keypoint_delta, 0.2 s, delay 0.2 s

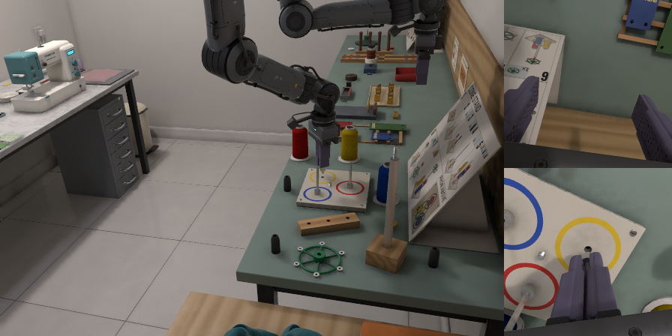R 165 622 1189, 0 100 0, -31 0 95, 6. L 471 425 1327, 0 100 0, 28 0 96, 94. Base. Camera 688, -3 47 88, 100 7 0

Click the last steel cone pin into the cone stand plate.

R500509499498499507501499496 L500500500 B500500500
